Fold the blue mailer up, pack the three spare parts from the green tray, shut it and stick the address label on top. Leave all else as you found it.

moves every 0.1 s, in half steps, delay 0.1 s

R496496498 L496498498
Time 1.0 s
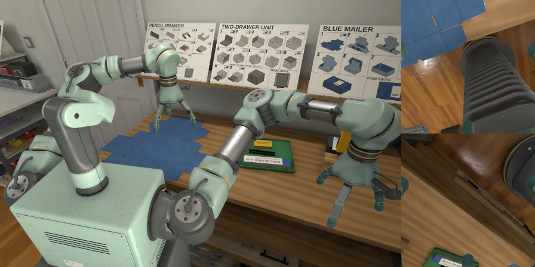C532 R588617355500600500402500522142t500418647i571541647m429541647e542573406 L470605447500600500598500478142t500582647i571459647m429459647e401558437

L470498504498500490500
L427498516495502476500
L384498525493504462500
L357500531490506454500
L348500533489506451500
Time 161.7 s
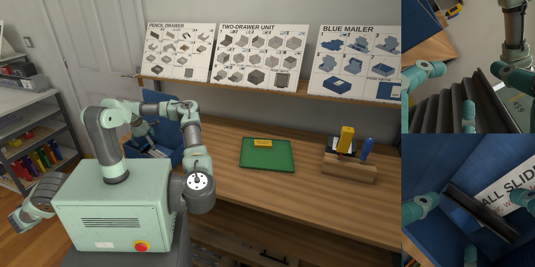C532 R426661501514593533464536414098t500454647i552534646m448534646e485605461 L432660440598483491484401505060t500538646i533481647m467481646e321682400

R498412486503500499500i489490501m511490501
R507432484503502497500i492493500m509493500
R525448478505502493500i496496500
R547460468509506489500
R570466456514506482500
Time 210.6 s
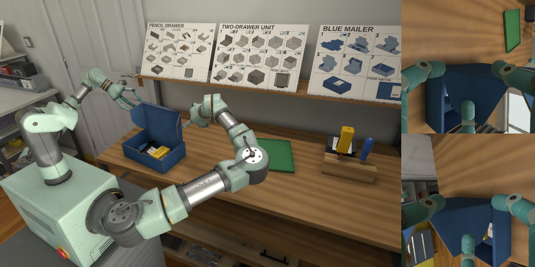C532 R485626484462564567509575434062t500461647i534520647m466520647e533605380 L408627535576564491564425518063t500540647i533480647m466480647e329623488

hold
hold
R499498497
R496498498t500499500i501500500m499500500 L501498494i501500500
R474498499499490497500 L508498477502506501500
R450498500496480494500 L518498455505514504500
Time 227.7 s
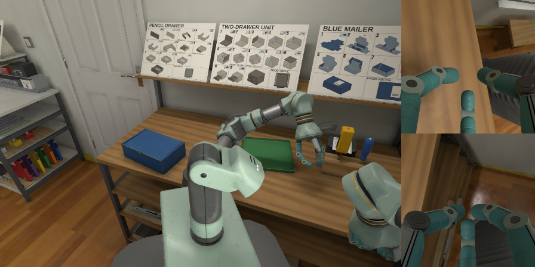C532 R598628332541590512442536427010t500487647i511507647m489506647e585566256 L602641423517575436496436423026t500521646i518489646m482489646e530628464

L541518581506478457500
L542518584506478457500
L543518585506478457500
L543518585504478456500
L543518585505478454500
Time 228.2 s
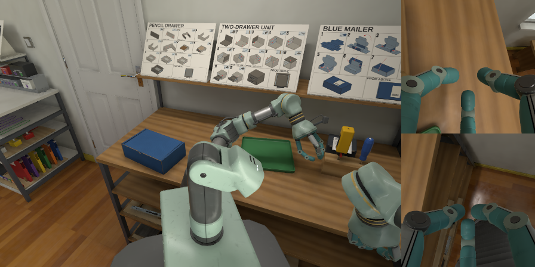C532 R598628332541590512442537427010t500487647i511507647m489506647e585566256 L611644438544569443491440421026t500521646i518489646m482489646e522632466

L543518585503478453500
L543518587503478453500
L543518585500480454500
L543520585500480454500
L544520583500480454500
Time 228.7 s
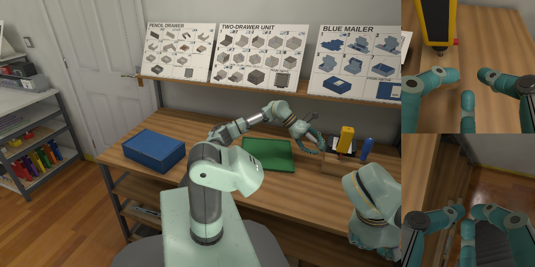C532 R598628332541590512442537427010t500487647i511507647m489506647e585566256 L621648455570553451484445418026t500521646i518489646m482489646e515640467

L544520583500480454500
L544520583499480454500
L541520579498482455500
L531516559499486467500
L518508534500490480500
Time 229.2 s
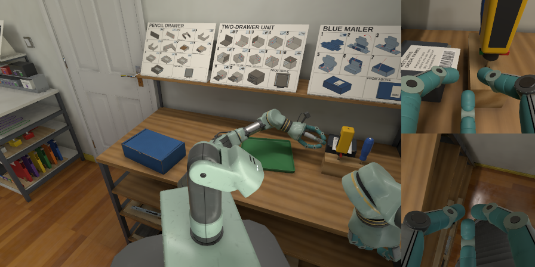C532 R598628332541590512442537427010t500487647i511507647m489506647e585566255 L630651471587528460478450416026t500521646i518489646m482489646e517650464

hold
hold
hold
hold
L523522488
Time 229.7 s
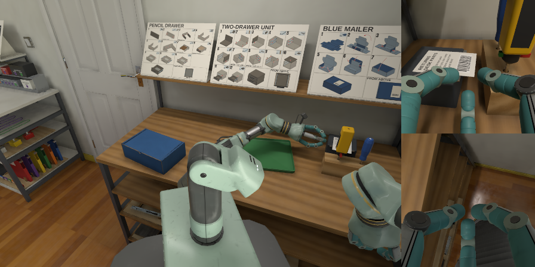C532 R598628332541590512442537427010t500487647i511507647m489506647e585566255 L633652476591521464478451416026t500521646i518489646m482489646e519653462

L546544479
L568548471
L573532469
L560514474
L542502479
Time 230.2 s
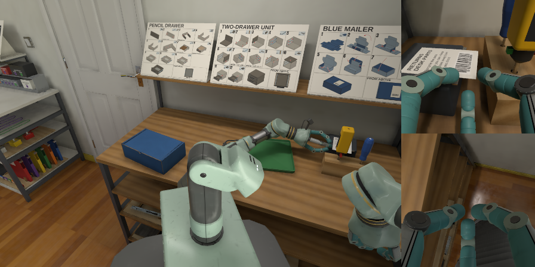C532 R598628332541590512442536427010t500487647i511507647m489506647e585566256 L641659473591521464478451416026t500521646i518489646m482489646e527655458

hold
L508496492
hold
L500496496
hold
